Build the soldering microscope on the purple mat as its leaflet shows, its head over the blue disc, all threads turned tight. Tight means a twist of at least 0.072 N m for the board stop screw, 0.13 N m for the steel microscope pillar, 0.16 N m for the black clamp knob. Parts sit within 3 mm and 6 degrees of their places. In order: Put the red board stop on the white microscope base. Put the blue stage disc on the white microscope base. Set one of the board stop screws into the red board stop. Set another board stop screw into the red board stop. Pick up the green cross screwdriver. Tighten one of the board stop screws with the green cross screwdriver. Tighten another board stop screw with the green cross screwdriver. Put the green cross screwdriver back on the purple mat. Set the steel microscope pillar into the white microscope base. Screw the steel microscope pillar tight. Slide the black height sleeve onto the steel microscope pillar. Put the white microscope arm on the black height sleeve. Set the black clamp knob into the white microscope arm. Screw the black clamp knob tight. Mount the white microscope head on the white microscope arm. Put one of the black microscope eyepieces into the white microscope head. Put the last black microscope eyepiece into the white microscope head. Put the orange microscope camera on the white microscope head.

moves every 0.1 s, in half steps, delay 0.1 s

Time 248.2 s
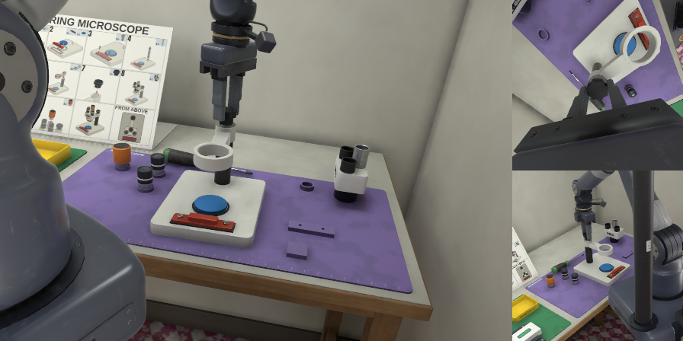C525 R490559431499600500441500419037e468445371

R502500498500618500500
R502500498500620500500
R502500498500612500500
R500500498500568500500
R500500498500524500500
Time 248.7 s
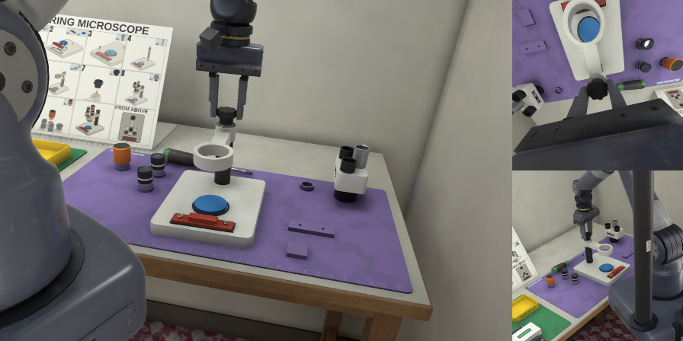C525 R491559431500600501401499510037e468445371

hold
hold
R500500498500500500510
R500500498500500500507
hold
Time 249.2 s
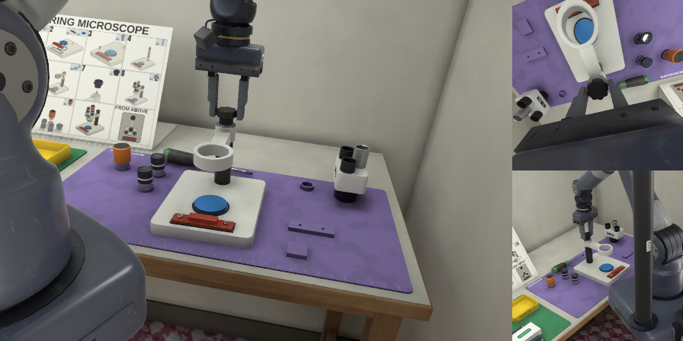C525 R491559431500600500401500515043e468445371

hold
R500498498500492500500
R500498498500450500500
R500498498500406500500
R500498498500384500500
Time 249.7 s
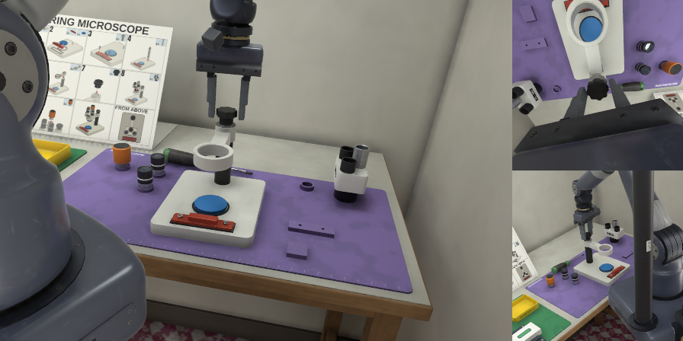C525 R491559431500600500401500489044e468445371

R500498498500382500500
R500498498500382500500
R502500498500380500500
R502500498500378500500
R500498498500380500500
